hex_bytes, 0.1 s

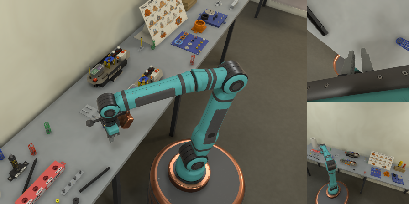R -131 1173 865, 0 100 1, -49 -1 87, 16. Camera 2125, 4 73 68, 100 -6 0

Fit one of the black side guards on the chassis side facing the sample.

8E374880A7F380B789DA5
